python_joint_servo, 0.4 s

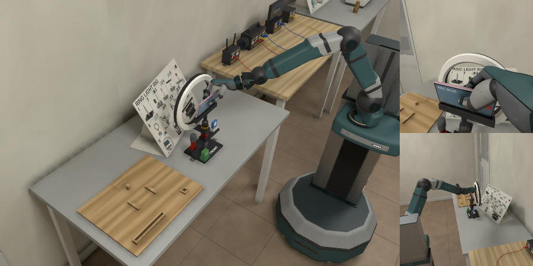R joints 52 27 96 -10 49, 527 -542 269, 71 -17 -68, -1 -97 24, 3, tips 16 35 124, 20 53 126, 5 54 125. Torso joints 519. Base. Camera 1562 126 1148, -63 -43 -65, -58 81 3
arm.servo_j([0.909, 0.474, 1.680, -0.171, 0.853])
arm.gripper.move(0.003)
arm.move_thumb(0.016, 0.035, 0.124)
arm.move_index(0.020, 0.053, 0.126)
arm.move_middle(0.005, 0.054, 0.125)
torso.move(0.519)
base.move(0.000, 0.000, 0.000)

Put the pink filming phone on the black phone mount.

arm.servo_j([0.909, 0.480, 1.683, -0.181, 0.853])
arm.gripper.move(0.000)
arm.move_thumb(0.016, 0.049, 0.119)
arm.move_index(0.021, 0.044, 0.123)
arm.move_middle(0.005, 0.050, 0.123)
